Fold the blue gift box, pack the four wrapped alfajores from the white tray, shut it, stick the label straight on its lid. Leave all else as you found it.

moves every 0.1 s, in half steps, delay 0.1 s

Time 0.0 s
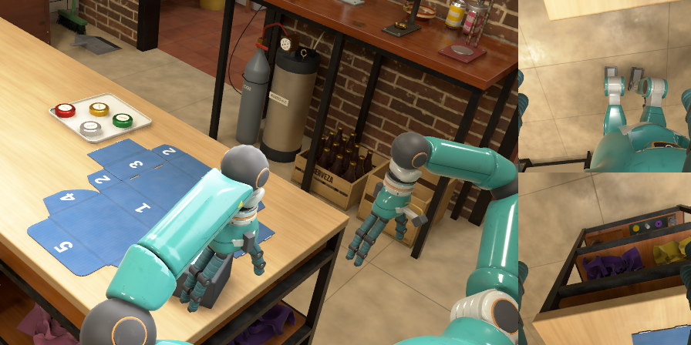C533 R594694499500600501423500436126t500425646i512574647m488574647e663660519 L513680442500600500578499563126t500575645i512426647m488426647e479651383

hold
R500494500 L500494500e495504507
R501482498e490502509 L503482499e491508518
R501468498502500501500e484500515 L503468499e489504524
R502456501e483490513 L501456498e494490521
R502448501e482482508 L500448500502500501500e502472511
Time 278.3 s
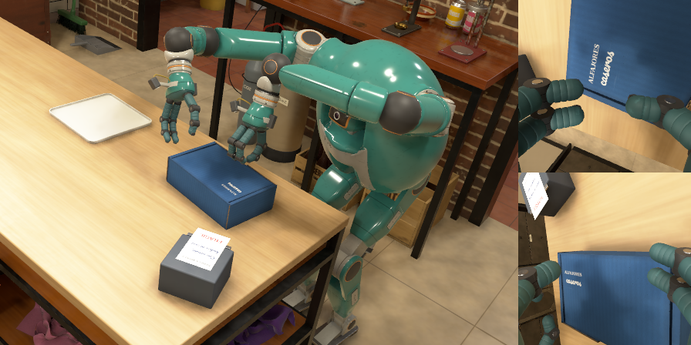C533 R484684574514568428448567553076t500452646i512545646m488546646e486669687 L521691554479589461553544572029t500524630i512478631m488478631e600639545

R522482521481518495500 L474494412470482519500t500500499i500502499m500502499
R514490514489510496500t500499499 L478502409470482519500t500498500i500501500m500501500
R505496504496504499500t500499500 L480512410470482519500t500499499i500502499m500502499e497512497
L480524408472482520500t500499500i500500501m500499500e492518497
L480536410472482520500i500499500m500499500
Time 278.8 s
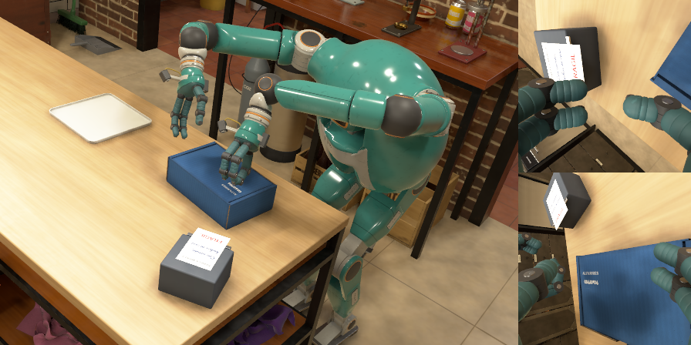C533 R487681577509561421454573551080t500451645i512548646m488548646e485670695 L515692529474571435531570564025t500522629i512480630m488480630e599642545

L479552416475484516500i500499500
L479564429479488511500
L481562453487494508500
R500500500 L485552477
L492528493
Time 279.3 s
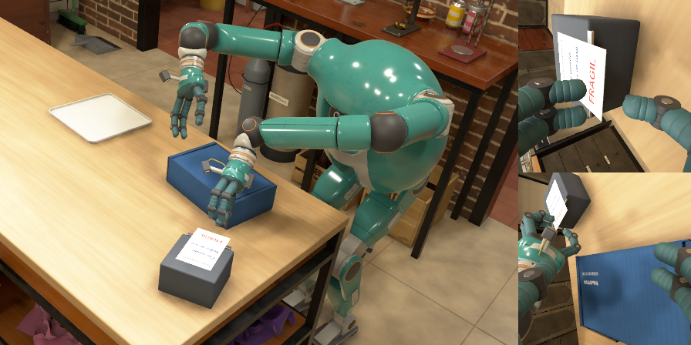C533 R487681577509561421454573551080t500451646i512548646m488548646e485670695 L509706512475557422518582554026t500522630i512479630m488479630e594653545

L499510497
hold
hold
L500502489t500496500i500504500m500504500
L497502480t500495500i500505500
L497504473t500495500i500505500m500505500
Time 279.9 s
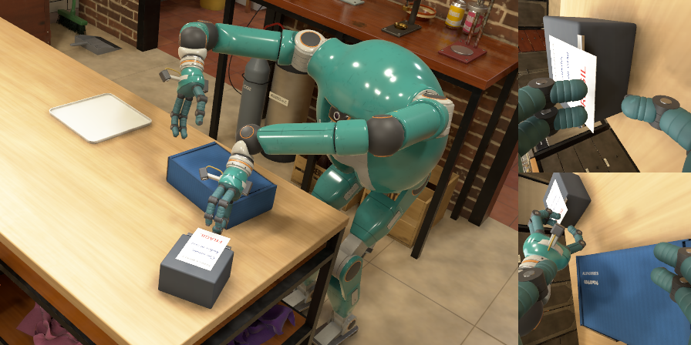C533 R487681577509561421454573551080t500451646i512548646m488548646e485670695 L509708510474557422518582554021t500519630i512481630m488481630e594654545

L495504473i500505500m500505500
L495504473500502500500t500497500i500505500m500505500
L496502477i500505500m500505500
L499500485t500497500i500505500m500505500
Lt500496500i500502500m500505500
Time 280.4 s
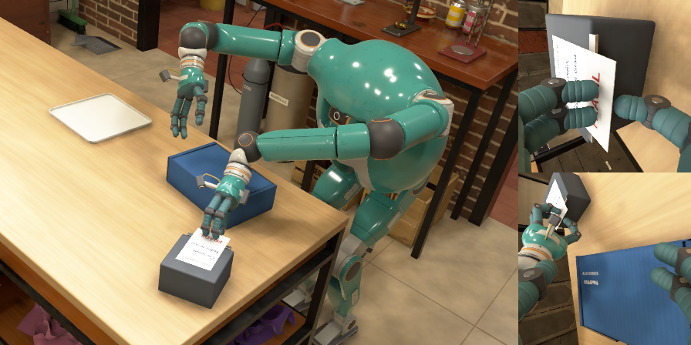C533 R487681577509561421454573551080t500451646i512548646m488548646e485670695 L508709504474557422518582554010t500515630i512488630m488488630e594656544

Lt500496500i500499500m500499500
Lt500496500
Lt500496500
Lt500496499
L501496504t500495499
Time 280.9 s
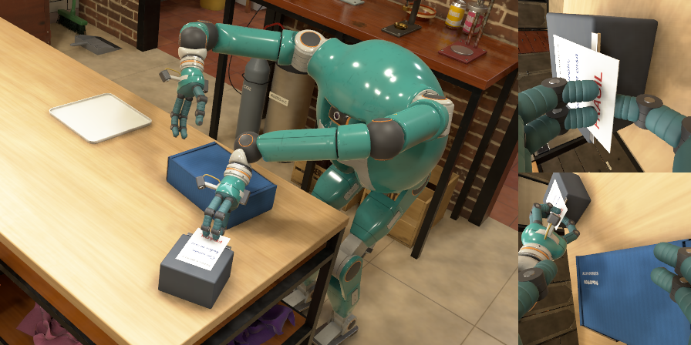C533 R487681577509561421454573551080t500451646i512548646m488548646e485670695 L508709504474557422519582554005t500509630i512487631m488487630e594656544

L502490507t500500499i500501500m500501500
L503484510t500498498i500503499m500503499
L503478514t500496495i500505497m500505497
L503466514t500495495i500506497m500505497
L503456510t500495497m500505498
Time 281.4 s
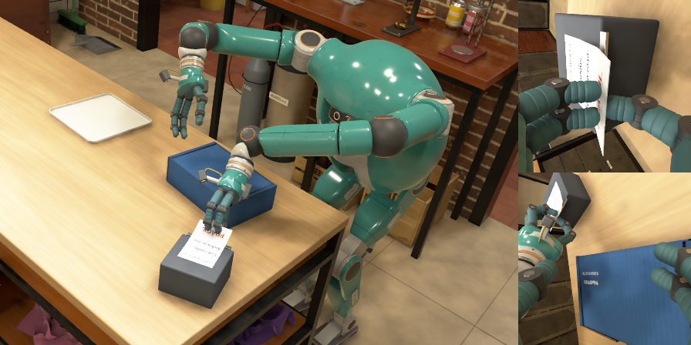C533 R487681577509561421454573551080t500451646i512548646m488548646e485670695 L509705506474557422518582554000t500506627i512490629m488490629e595654544

L502434505t500497499m500503499
L501416504
L502410518500502500500t500496499i500504499m500504499
L504420536500506500500
L508450565500512500500
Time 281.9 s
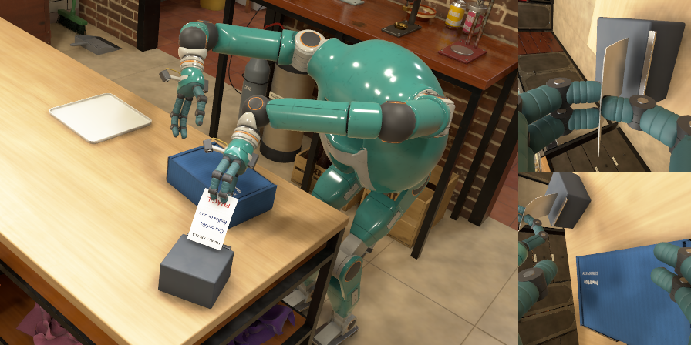C533 R487681577509561421454573551080t500451646i512548646m488548646e485670695 L509685509473557423519582554000t500505627i512491629m488491629e598645545

L511482587501516498500t500496498i500505498m500505498
L513500598501518498500
L513502600500518500500t500495498
L513502598500518500500e504478508
L513504598500518500500t500495497
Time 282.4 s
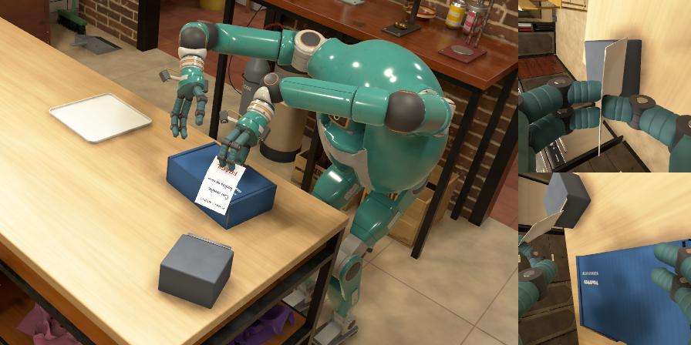C533 R487681577509561421454573551080t500451646i512548646m488548646e485670695 L513681536460557429528582550000t500505628i512491630m488491630e601637546

L513502598500518500500i500506497
L513504598503518499500
L513502600503518499500
L513502600500518500500
L513502600500518500500
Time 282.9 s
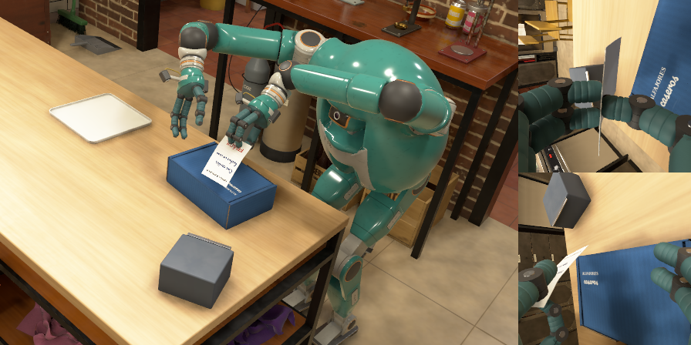C533 R487681577509561421454573551080t500451646i512548646m488548646e485670695 L516682563448557437536582544000t500505628i512492630m488491630e598634550

L509504593500518500500
L489512560501516498500
L467520522501512498500
L460522492
L469516480
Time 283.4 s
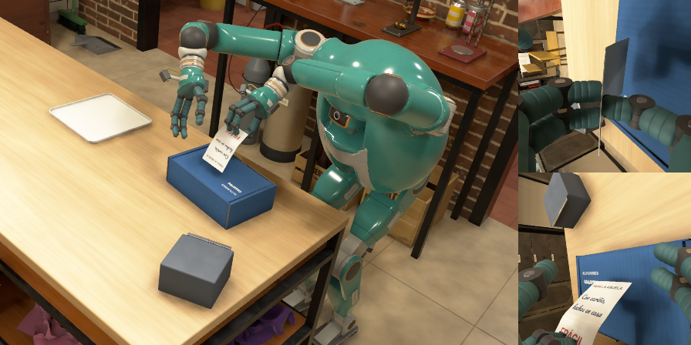C533 R487681577509561421454573551080t500451646i512548646m488548646e485669695 L511685576441558443542582540000t500505628i512492630m488491630e592635554

L482508485
L494502494
L500500500499502502500
hold
hold
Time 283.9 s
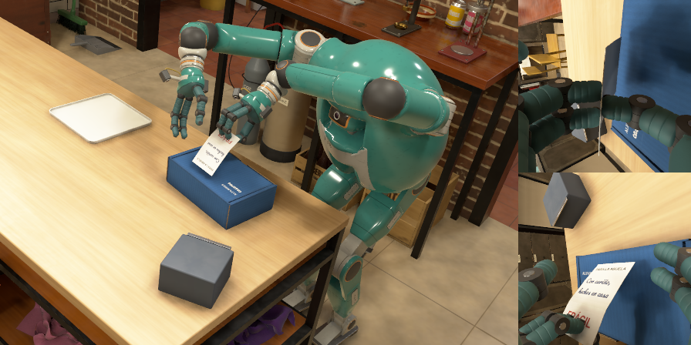C533 R487681577509561421454573551080t500451646i512548646m488548646e485669695 L509686574440557444542582539000t500505628i512492630m488491630e591636554

R517508483 L501514498
R533516467 L503528499
R543522458 L508534503
R541522462 L510532508499500502500e492508504
R540524466 L512530513499500504500
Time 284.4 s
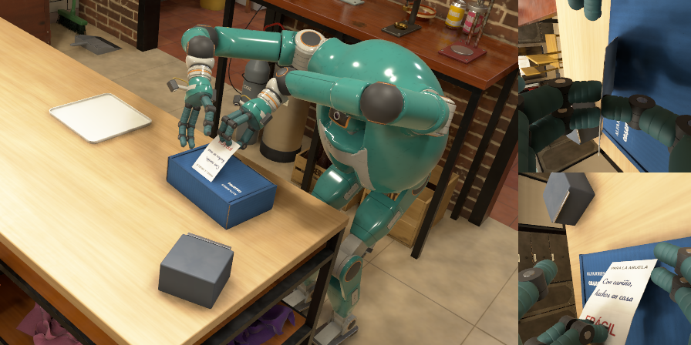C533 R494685570509561422454573551080t500451646i512548646m488548646e485671690 L510692574440557444542582539000t500505628i512492630m488491630e591639553

R534528470 L514530516497500503500
R525532479 L512532513497500503500
R512534490 L511532510497500503500
R506530494 L506520506
R506522496
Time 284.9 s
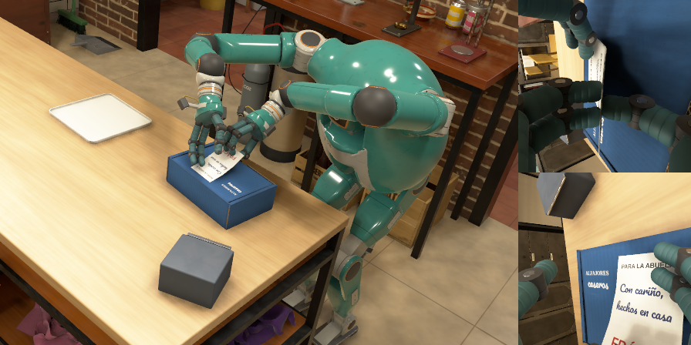C533 R501693564509561421454573551080t500451646i512548646m488548646e486675683 L513700578438553442539585537000t500505628i512492630m488491630e587642554

R505518498
R505520498
R503518497501500498500m500504501
Rm500508501
Rm500510501
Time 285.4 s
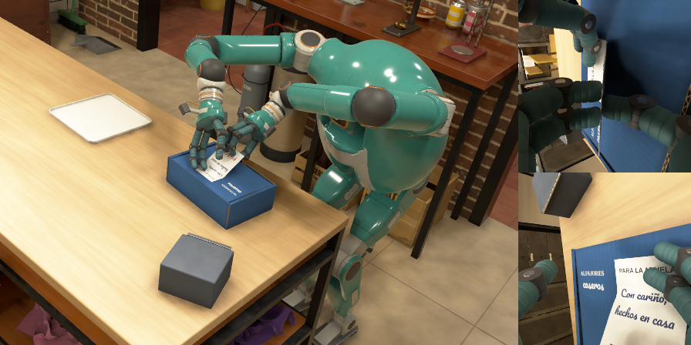C533 R502695564509561421454573551077t500451646i512548646m488541646e486676683 L513700578439553442539584537000t500505628i512492630m488491630e587642554

Rm500512501
Rm500514501
Rm500515501
Rm500516501 L501500498
Rm500516500
Rm500517500 L501500496
Rm500518499
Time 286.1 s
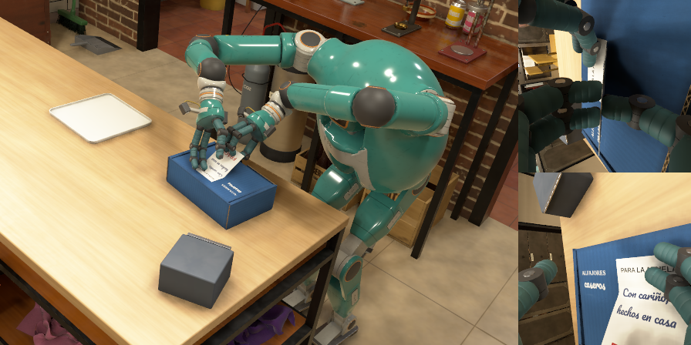C533 R502695564509561421454573551078t500451646i512548646m488543647e487676683 L513700578438553442539585537000t500505628i512492630m488491630e587642554

Rm500519499
Rm500520498 L501500498
Rm500521498 Lt500497499i500503499m500503499
Rm500522498 L501498498t500500499i500501500m500501500
Rm500522498 L501496498t500502500i500499500m500499500
Rm500523497 L499494497t500503500i500497500m500497500
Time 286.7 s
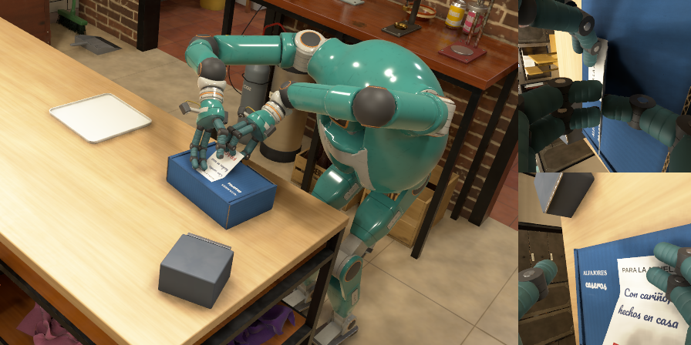C533 R502694564509561421454573551078t500451646i512548646m488544647e487676683 L513700578438553442539584537000t500506629i512491631m488491630e587642554

Lt500504500i500495500m500495500
Rm500524497 L501498498t500510501i500492500m500492500
Rm500524497 Lt500511501i500495500m500495500
Rm500525497 Lt500510500i500497500
L504502501t500507499
